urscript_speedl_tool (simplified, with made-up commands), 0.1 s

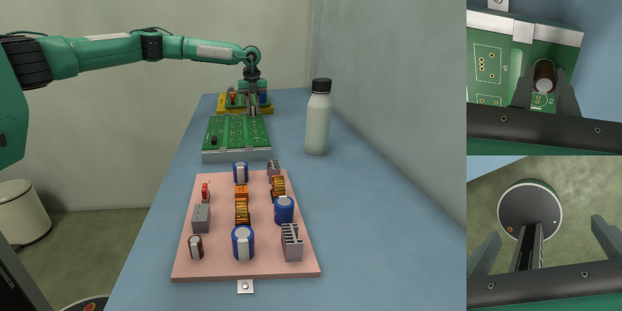R -322 96 180, 0 100 0, -18 0 -98, 110. L 59 321 1004, 0 100 1, 100 0 0, 24. Base. Camera 380, -3 47 88, 100 7 0

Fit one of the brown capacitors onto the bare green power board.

right: speedl(in_tool([0.000, 0.000, 0.000, 0.00, 0.00, 0.00]), a=5)
right: rq_move(0)
left: speedl(in_tool([0.000, 0.000, 0.004, 0.00, 0.00, 0.00]), a=5)
left: rq_move(170)
set_base([0.000, 0.000, 0.00])
